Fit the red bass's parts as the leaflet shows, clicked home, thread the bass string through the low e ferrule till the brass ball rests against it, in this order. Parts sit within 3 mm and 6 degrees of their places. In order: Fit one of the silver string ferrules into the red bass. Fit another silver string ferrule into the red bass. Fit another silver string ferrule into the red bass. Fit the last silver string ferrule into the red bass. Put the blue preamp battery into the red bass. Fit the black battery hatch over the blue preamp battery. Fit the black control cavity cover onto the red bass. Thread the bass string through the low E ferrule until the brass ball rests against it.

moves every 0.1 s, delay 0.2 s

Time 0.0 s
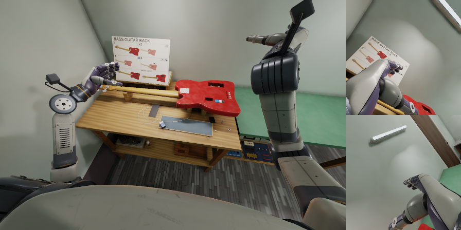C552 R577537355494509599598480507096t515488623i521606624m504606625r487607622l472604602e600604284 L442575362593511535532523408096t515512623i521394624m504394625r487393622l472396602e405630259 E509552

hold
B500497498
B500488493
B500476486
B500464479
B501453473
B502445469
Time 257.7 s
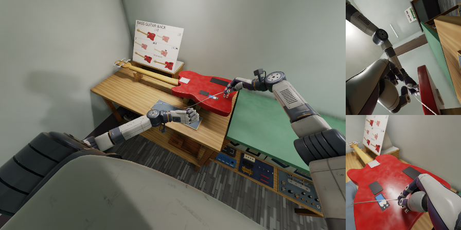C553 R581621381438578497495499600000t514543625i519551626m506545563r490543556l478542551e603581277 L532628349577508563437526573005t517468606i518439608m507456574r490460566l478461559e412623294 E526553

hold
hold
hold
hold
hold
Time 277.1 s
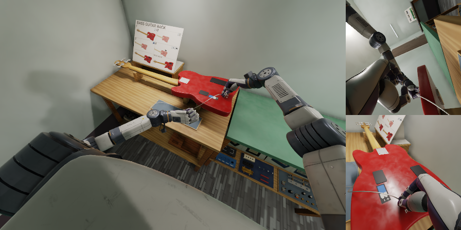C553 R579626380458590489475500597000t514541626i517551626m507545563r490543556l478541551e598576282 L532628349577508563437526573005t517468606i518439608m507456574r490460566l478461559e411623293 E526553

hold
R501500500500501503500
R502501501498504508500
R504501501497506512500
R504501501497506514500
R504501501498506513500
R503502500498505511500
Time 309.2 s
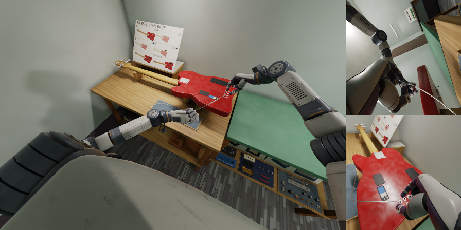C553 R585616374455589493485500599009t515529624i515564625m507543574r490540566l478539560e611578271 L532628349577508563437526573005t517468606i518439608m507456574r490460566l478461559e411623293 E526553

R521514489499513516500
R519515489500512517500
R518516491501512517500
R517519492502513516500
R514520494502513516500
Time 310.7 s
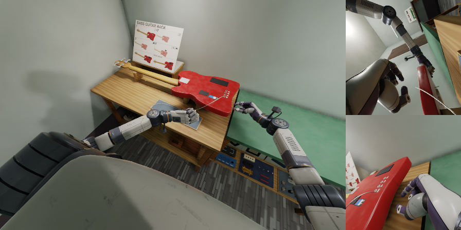C553 R598642369415526546548500588009t515529624i515564625m507543574r490540566l478539560e603615248 L532628349577508563437526573005t517468606i518439608m507456574r490460566l478461559e411623293 E526553

R478508512507511511500
R480505512506508508500e472512507
R488503508503505504500
hold
hold
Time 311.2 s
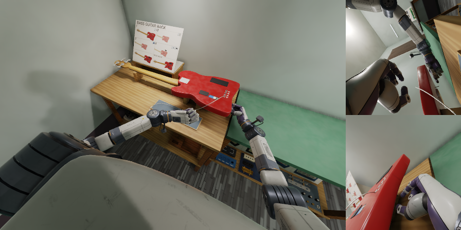C553 R588646375421504562562500579009t515529624i515564625m507543574r490540566l478539560e589623251 L532628349577508563437526573005t517468606i518439608m507456574r490460566l478461559e411623293 E526553

R500499500
hold
hold
R495498504503500503500
R490496508504499505500
R487496511504499505500
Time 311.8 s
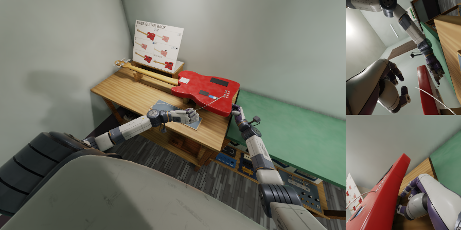C553 R588646375422503563563500578009t515529624i515564625m507543574r490540566l478539560e587624252 L532628349577508563437526573005t517468606i518439608m507456574r490460566l478461559e411623293 E526553

R489497510
R492500506
hold
R500500500
Rt500503500i500497500
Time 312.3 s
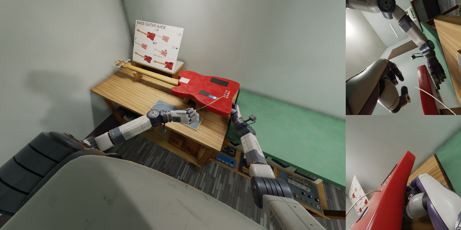C553 R583645379422496562562500578009t515529624i515564625m507543574r490540566l478539560e583623256 L532628349577508563437526573005t517468606i518439608m507456574r490460566l478461559e411623293 E526553

Rt501505499l501500499
Rt500502500l501500500
Rt500503499i500498499
Rt500503500i500497500
hold
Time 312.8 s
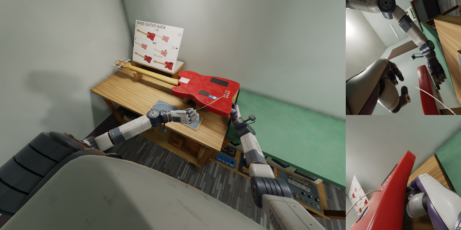C553 R583644379422496562562500578004t515533624i516561625m507543574r490540566l479539560e583623256 L532628349577508563437526573005t517468606i518439608m507456574r490460566l478461559e411623293 E526553

Rt500502501i500498501
Rt500503500i500497500
Rt500504500i501496500
Rt500505500i501495500
Ri500496500
Rt500505500i500495500
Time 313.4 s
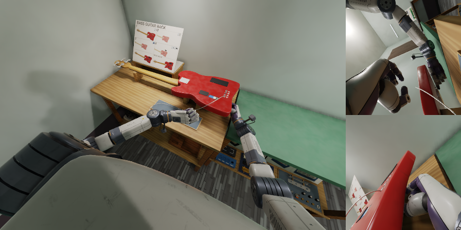C553 R583644379422496562562500578000t515537624i516556625m507543574r490540566l479539560e583623256 L532628349577508563437526573005t517468606i518439608m507456574r490460566l478461559e411623293 E526553

Rt500506500i501495500
Rt500507500i501494499
Rt500508499i501494498
Rt500506497
Rt501513496i502489496m500500498r500500498l500501498
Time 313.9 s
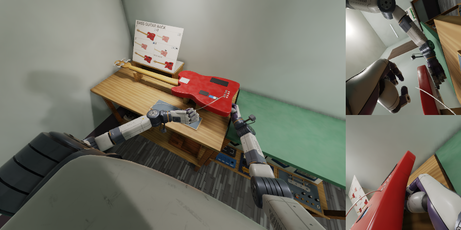C553 R583644379422496562562500578000t515541626i517552626m507543574r490540566l479539560e583623256 L532628349577508563437526573005t517468606i518439608m507456574r490460566l478461559e411623293 E526553

Rt501519494i502486494m500500497r500500497l501500497
Rm500500497l501500497
Rt502520494m500500497r500500497l501500497
Rm500500497r500500497
Ri497493497m500500497l500500498
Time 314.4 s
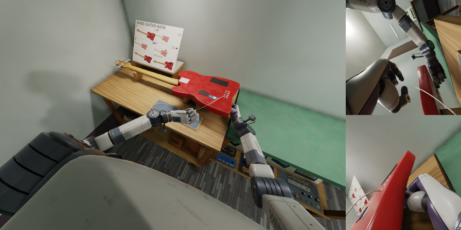C553 R583645379422497562562500578000t512544625i523544623m507543571r490540563l479539557e583623256 L532628349577508563437526573005t517468606i518439608m507456574r490460566l478461559e411623293 E526553

Rm500500497r500500497l500500498
Rm500500497l500500498
Ri497492496m500500497r500501497l500501498
Rm500500497l500501498
Rm500500497
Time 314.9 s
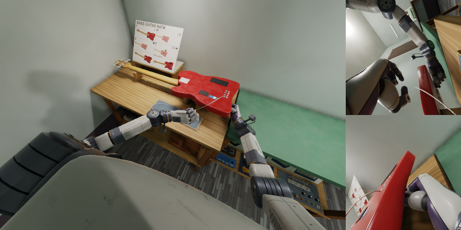C553 R583644379422496562562500578000t511547624i522544624m506545568r490540558l479540553e583623256 L532628349577508563437526573005t517468606i518439608m507456574r490460566l478461559e411623293 E526553

Rm500500497r499501499l500501499
Rm500500497
Rr500501499l500501499
Rr500501499
Rr500502499
Rm500499498
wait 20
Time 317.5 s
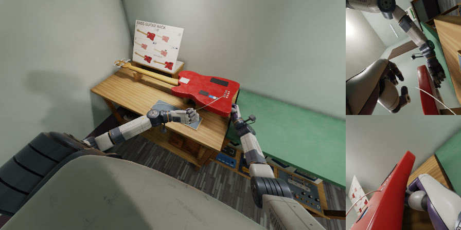C553 R583644379422496562562500578000t510547624i521545624m506546565r490543556l478542551e583623256 L532628349577508563437526573005t517468606i518439608m507456574r490460566l478461559e411623293 E526553

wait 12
Rm500500498
Rt505509497i498493497m500499499r500499501l500500501
R500500500t505498500i497502500m500500502r500500503l500500503
R502500498t505486501i496513502m500498505r500498505l501498507
R504500496t506486500i497519502m500498509r500498508l501498505
R506500495t507488500i496524502l500499503
R507500495t504493500i498512499r500499505l500500502
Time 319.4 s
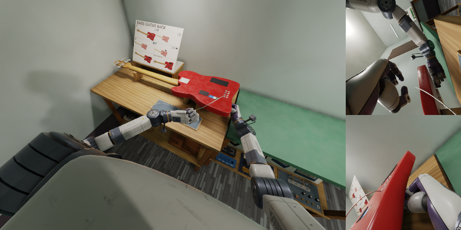C553 R583644378422496562562500578000t511538624i517552626m506544570r490541561l479540556e584623255 L532628349577508563437526573005t517468606i518439608m507456574r490460566l478461559e411623293 E526553

Ri499502499r500500502
Rr500500501l500500502
R500500500
hold
Rl501499501
R498500502500498500500
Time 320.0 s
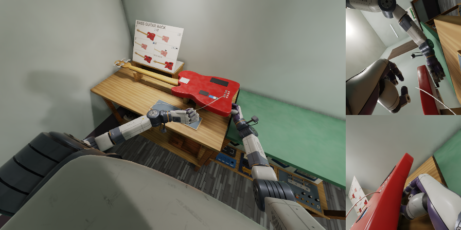C553 R585644377422496562562500578007t515531624i515563625m506544574r490540566l478540559e585623254 L532628349577508563437526573005t517468606i518439608m507456574r490460566l478461559e411623293 E526553

R495499507500493500500
R492499510500492500500
R493498508500495500500
R495500504
R498499501
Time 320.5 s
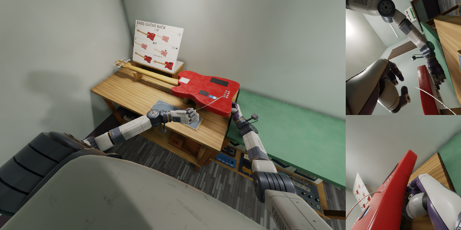C553 R583644380417496556556500583007t515531624i515563625m506544574r490540566l479539560e585619261 L532628349577508563437526573005t517468606i518439608m507456574r490460566l478461559e411623293 E526553

hold
hold
Rt500504500i501496500
hold
Rt499504500i500496500
Rt500504500i500496500
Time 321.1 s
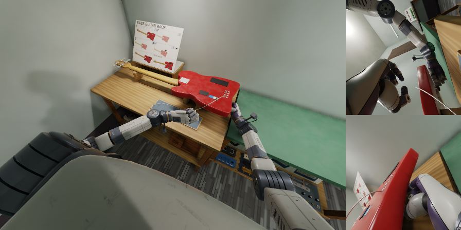C553 R582644380417496556556500583005t515533624i516561625m506544574r490540566l479539560e584619261 L532628349577508563437526573005t517468606i518439608m507456574r490460566l478461559e411623293 E526553

Rt500504500i500496500
Rt500505500i500496500
Rt500505500i501496500
Rt500505500i501496500
Rt500506500i501496500
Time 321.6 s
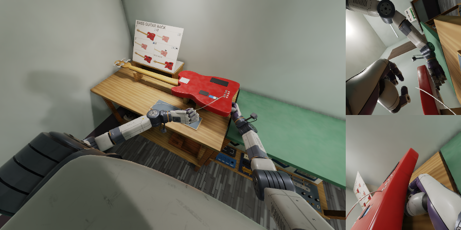C553 R582644380417496556556500583000t515538625i516555625m506544574r490540566l479539560e584619261 L532628349577508563437526573005t517468606i518439608m507456574r490460566l478461559e411623293 E526553

Rt499507499i500495499
Rt499507499i500494499
Ri500497499
R500501500t500509497i501492498m500500499r500500499l500501499
R500503500500500499500t501514495i502488496m500500497r500500497l501500497
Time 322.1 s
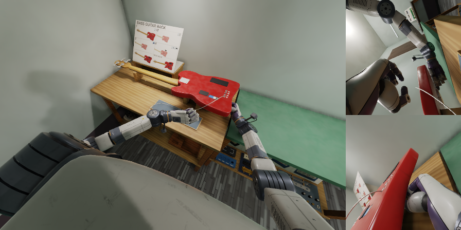C553 R582644380417496556556500583000t515541626i516552626m506544574r490540566l479539560e584619261 L532628349577508563437526573005t517468606i518439608m507456574r490460566l478461559e411623293 E526553

R500505500499500497500l501500497
R501506500497500496500m500500497r500500497l501500497
R501508500496500495500m500500497r500500497l500500497
R501510500496500495500m500500497r500500497
R500509500497500495500m500500497r500500497l500500498
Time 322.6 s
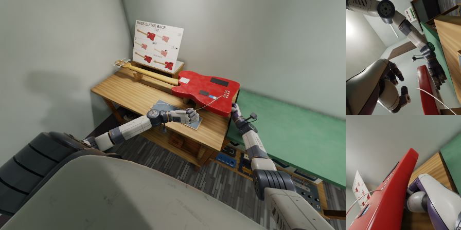C553 R582645380417500556556500583000t516541625i517551625m506544571r490540563l479539556e585619261 L532628349577508563437526573005t517468606i518439608m507456574r490460566l478461559e411623294 E526553

Rm500500497r500500497l500501498
R500500500m500500497l500501498
Rm500500497r500501498l500501498
Rm500500497
Rm500501498r499501499l500501499
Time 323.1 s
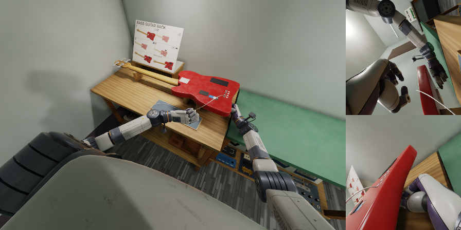C553 R582648380417506555555499583000t515541625i517551625m506544566r490540558l479540553e586619260 L532628349577508563437526573005t517468606i518439608m507456574r490460566l478461559e411623293 E526553

Rm500501498r499501499l500501499
Rl500501499
Rr500501499
Rr500501499
Rr500501499
hold
hold
Rr500501500
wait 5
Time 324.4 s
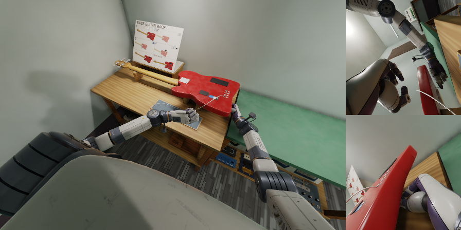C553 R582648380417506555555499583000t515541625i517551625m506545562r490543556l478542551e586619260 L532628349577508563437526573005t517468606i518439608m507456574r490460566l478461559e411623293 E526553

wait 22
R501502500497502497500
R501504499495504494500
R501507497493505491500
R501508496492505489500
R503510495491504488500e524496485
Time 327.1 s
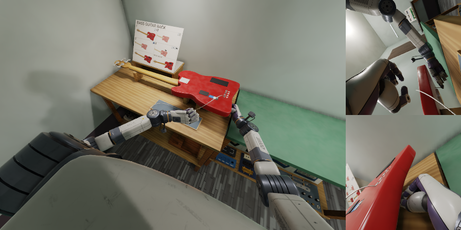C553 R583650380420516558559500581000t515541625i517551625m506545562r490543556l478542551e588620256 L532628349577508563437526573005t517468606i518439608m507456574r490460566l478461559e411623293 E526553

R505511495491503487500t500507498i501495499m500500501e529489490
R507512494491501488500t500503498i501499499m500499504r500499503l501499503
R508511493491500489500m500499506r500498505l501498505
R511509492491500489500t500502498i500500499m500499507r500498506l501498505
R514508490492500489500t500502499i500502500m500500506r500498505l500499504
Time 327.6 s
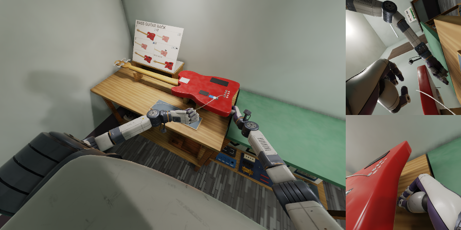C553 R585656377428540557562500578000t515539625i517550625m506544566r490542559l479540553e601615252 L532628349577508563437526573005t517468606i518439608m507456574r490460566l478461559e411623293 E526553

R517507487493500490500m500500505r500499504l500500503
R519505484493500492500t500504499i500501500l500500503
R523503482494500494500r500500502
R524502481496500496500i500502500
R523502481497500496500
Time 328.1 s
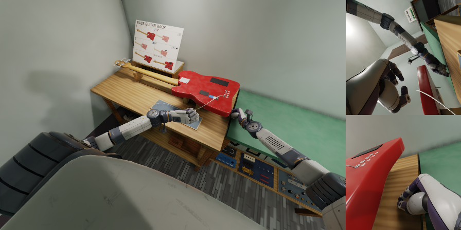C553 R594659370436557552563499578000t515538625i517550625m506544573r490540565l479539559e617597252 L532628349577508563437526573005t517468606i518439608m507456574r490460566l478461559e411623293 E526553

R520500483497499497500
R513499490498499498500t500502499i499504501m500500501
R504500496t500497499i499508501
R500500500t500494499i498512501
Ri498512501
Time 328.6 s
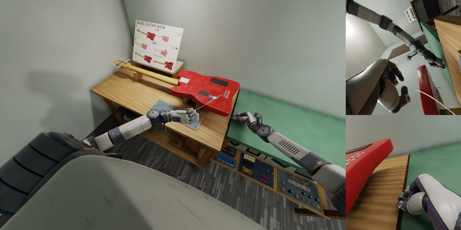C553 R602660363438561550562500578000t515538625i517551626m506544574r490540566l479539559e621594248 L532628349577508563437526573005t517468606i518439608m507456574r490460566l478461559e411623293 E526553

Rt500497500i499506499
Ri500501499
hold
R499500500t500495500i499505500
R495497503502500503500
R493495505504500506500t500496500
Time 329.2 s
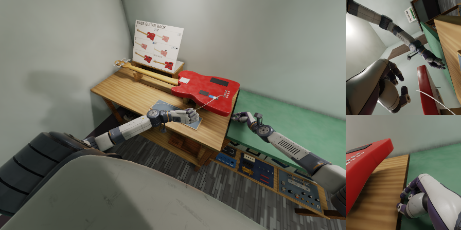C553 R602660363438561549562500578004t515533624i516560625m506544574r490540566l479539559e621594248 L532628349577508563437526573005t517468606i518439608m507456574r490460566l478461559e411623293 E526553

R491493507507500509500t500499500
R490490508509500511500
R489490509511500513500
R488489510511501513500
R487490511511501514500
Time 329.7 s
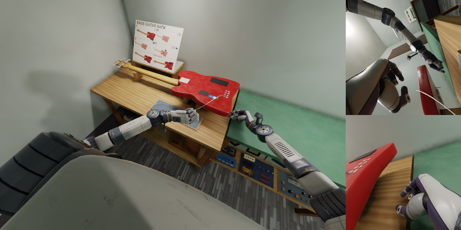C553 R598656367431547554562500579011t515528624i515565626m506544574r490540566l479539559e611612243 L532628349577508563437526573005t517468606i518439608m507456574r490460566l478461559e411623293 E526553

R487488512511501514500
R486489511511500514500
R487489510511500513500
R488492508509500511500
R491494507507501508500
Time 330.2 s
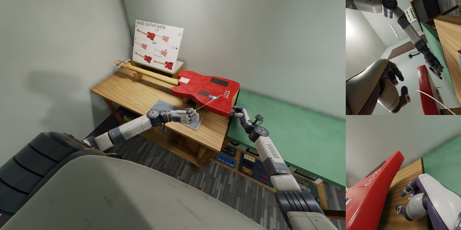C553 R591649372423519561562500578011t515528624i515565626m506544574r490540566l479539559e594623247 L532628349577508563437526573005t517468606i518439608m507456574r490460566l478461559e411623293 E526553

R495496504504500505500e493500506
hold
hold
R501500500
hold
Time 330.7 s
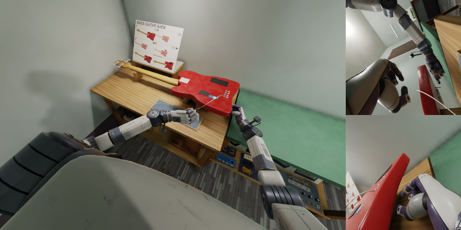C553 R588647374422506562562500578011t515528624i515565626m506544574r490540566l479539559e590623250 L532628349577508563437526573005t517468606i518439608m507456574r490460566l478461559e411623293 E526553

R499499502500499500500t500503499i500497499
R495497506502497502500t501509498i501491497m500500498r500500499l500500499
R491495510503495504500t501503499i501497499m500500499r500500501l501500500
R489495512503494505500t501507498i501493498m500500498r500500498l500500498
R489495511503495504500t501511497i502489497m500500497r500500497l501500497
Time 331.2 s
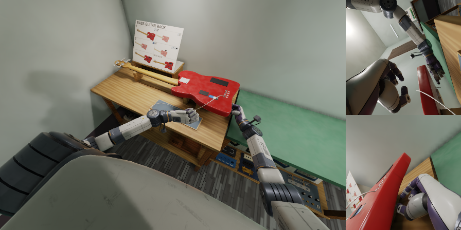C553 R587646376420503559559500580002t515534623i516559624m506544573r490540565l479539559e588622254 L532628349577508563437526573005t517468606i518439608m507456574r490460566l478461559e411623293 E526553

R490497509t501513496i502488496
R492499505m500500497r500500497l501501498
R496499503t499489503i498512503m500499503r500500502l500500503
Rr500500502
Rt499487504i498510503
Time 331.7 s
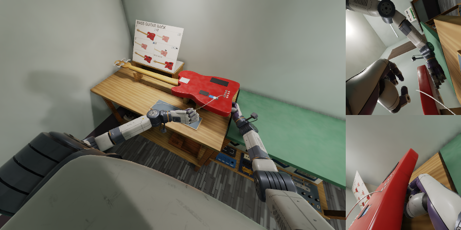C553 R582644380417499556556500583000t516540621i517554623m506544570r490540562l479540556e585619261 L532628349577508563437526573005t517468606i518439608m507456574r490460566l478461559e411623293 E526553

Rt500499501i500501501m500501501r500500502
Rt501509498i501493498m500501499r500501500l500500499
Rt500506499i500498499m500500501r500500501l500500501
Rt501509498i501493498m500500499r500500499l500500499
Rt500499501i500502501m500500501r500500501l500500501
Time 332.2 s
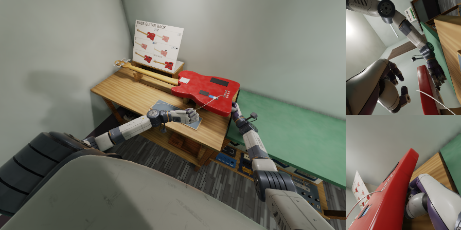C553 R582644380417499556556500583000t516536623i516558624m506544573r490540565l479539559e585619261 L532628349577508563437526573005t517468606i518439608m507456574r490460566l478461559e411623293 E526553

Rt500506498i500495499m500500498r500500499l500500499
Rt499496501i499503502m500500501r500500501l500500501
Rt500504499i500498499l501500500
Rt500501501i500500501l500500501
Ri500498501
Rt500502501
Rt499504500i500496500
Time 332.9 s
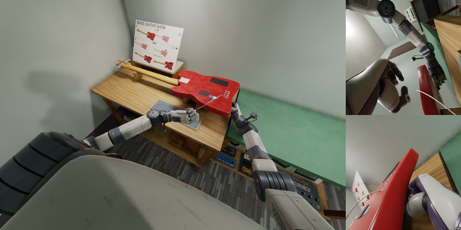C553 R582644380417499556556500583000t515538624i516557625m506544574r490540566l479539560e585619261 L532628349577508563437526573005t517468606i518439608m507456574r490460566l478461559e411623293 E526553

Rt500505500i501494500
Rt500506500
Rt500506500i501495499
Rt500507499i501495498
R500502500t500506497i501495498
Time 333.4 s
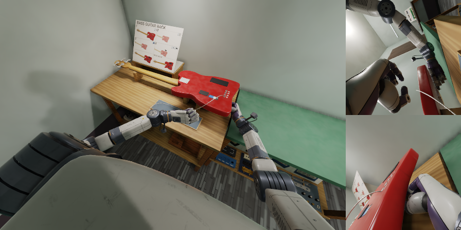C553 R582644380417499556556500583000t515540625i517553626m506544574r490540566l478539560e585619261 L532628349577508563437526573005t517468606i518439608m507456574r490460566l478461559e411623293 E526553

R500503500499500499500t501513495i502488496m500500498r500500498l501500498
R500505500498500498500t502519492i503482493m500500497r500500497
R500507500497500496500t502520491i503480491m500500497l501500497
R501508500496500493500m500500497r500500497
R501508500494500491500t503521492m500500497r500500497l501500497
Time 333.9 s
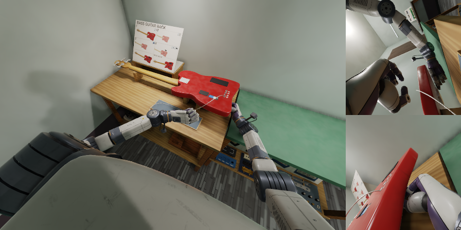C553 R582646380417501556556500583000t514542625i517551625m506544572r490540564l479539558e586619260 L532628349577508563437526573005t517468606i518439608m507456574r490460566l478461559e411623293 E526553

R501508499493501491500m500500497r500500497
R500508498494503492500m500500497r500500497l500500498
R501508497494505491500m500500497r499500497l500500498
R502509496492506490500m500500497l500500498
R504511495491505488500t503515494i502486494r500501499l500501498
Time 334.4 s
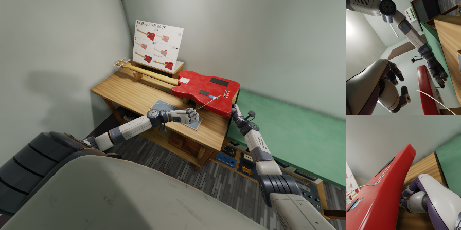C553 R583650380420518557558500582000t513542625i518550625m506544567r491540559l479539554e590620256 L532628349577508563437526573005t517468606i518439608m507456574r490460566l478461559e411623293 E526553

R507511494491503487500t502509496i501492497m500500497r500501498l500501498
R510511492490501487500t501503498i499498499m500501498r500502499l500501499
R512510490490500488500i499497499m500501501r499502501l500501501e541464501
R515509488491500489500t501504498m500500503r500501502l500500502
R518507486492500490500m500500504r500500503
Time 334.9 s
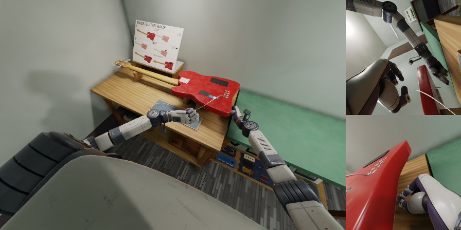C553 R586657376430543557563500578000t514541624i517552626m506544563r490541557l479541552e605611252 L532628349577508563437526573005t517468606i518439608m507456574r490460566l478461559e411623293 E526553

R522505482493500492500l501499502
R525503480495500494500m500500502
R525502479496499495500
R523501481496499496500
R517500486t501503499i501498499r500500501
